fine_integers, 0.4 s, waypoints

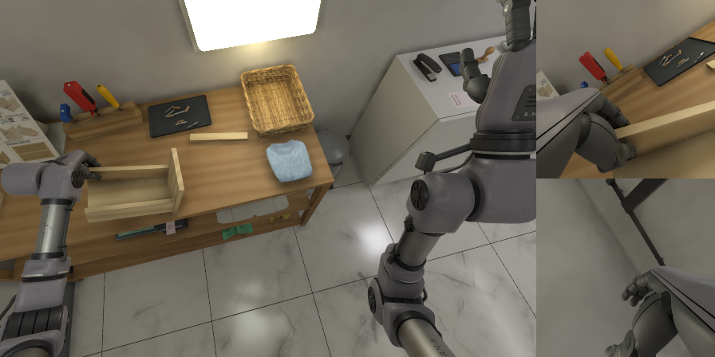R 525 -286 1409, 100 -5 -1, 2 14 99, 68, tips 14 5 124, 24 88 126, 5 88 125, -15 88 121, -37 89 109. L 539 544 936, 2 -5 -100, -94 -34 0, 8, tips 14 -34 124, 21 -57 125, 5 -58 126, -12 -59 122, -29 -53 110. Base. Head 0 66. Camera 219 0 1608, 41 0 -91, 0 -100 0
52490,-28610,140890,11383,12438,10615,6821,1441,496,12403,2424,8798,12552,500,8837,12514,-1450,8842,12144,-3678,8854,10914,53939,54414,93573,25425,-17927,648,838,1367,-3445,12366,2137,-5748,12494,500,-5817,12565,-1180,-5875,12228,-2938,-5335,10965,0,0,0,-1,11499

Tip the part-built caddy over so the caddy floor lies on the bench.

52505,-28670,140921,11387,12422,10599,6867,1450,487,12402,2450,8732,12549,500,8851,12511,-1466,8824,12144,-3670,8870,10970,52567,57912,87609,23817,-16593,4270,0,2236,-7846,9756,1933,-3306,11276,500,-4230,11762,-1076,-5024,11902,-2957,-5326,10966,-5,5,2,-9,11499
